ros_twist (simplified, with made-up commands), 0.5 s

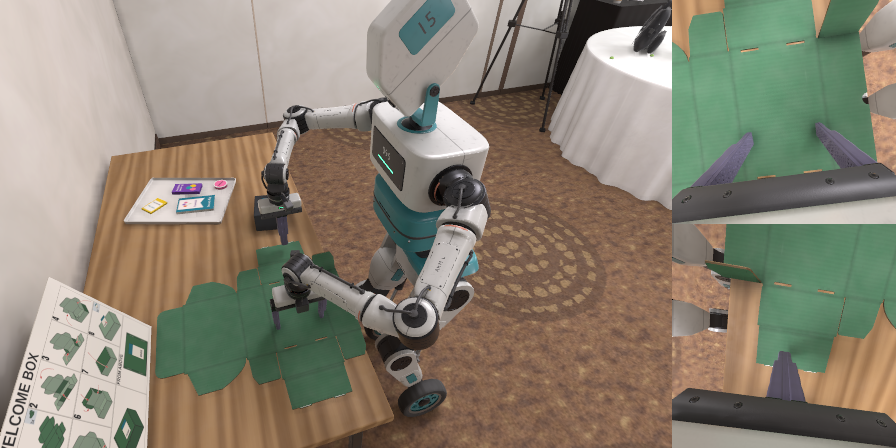R 424 -146 49, 0 4 -100, 100 0 0, 0. L 447 153 17, 0 -19 -98, -100 0 0, 115. Base. Camera 559 839 953, -23 -73 -65, -95 31 0

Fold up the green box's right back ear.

right_twist: {linear: {x: 0.037, y: -0.095, z: -0.066}, angular: {x: -0.12, y: 0.00, z: 0.00}}
right_gripper: {position: 0.000}
left_twist: {linear: {x: 0.000, y: 0.000, z: 0.000}, angular: {x: 0.00, y: 0.00, z: 0.00}}
left_gripper: {position: 0.115}
cmd_vel: {linear: {x: 0.000, y: 0.000}, angular: {z: 0.000}}
